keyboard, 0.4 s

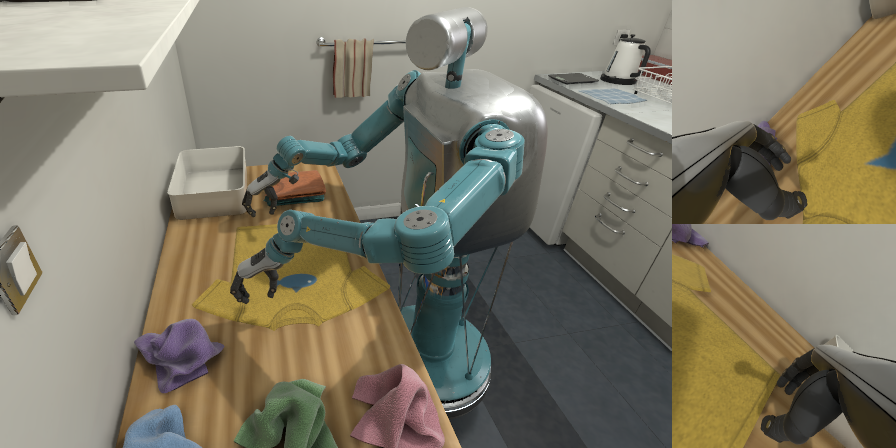R -232 711 1116, 0 100 0, -99 0 -14, 41, tips 15 19 124, 21 75 125, 4 75 125. L -183 693 723, 0 100 0, 99 0 14, 41, tips 15 -19 124, 21 -75 125, 4 -75 125. Base. Camera 772, 0 56 83, 100 0 0

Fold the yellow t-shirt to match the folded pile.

R> a8 f20 s12 L> a4 f35 s8
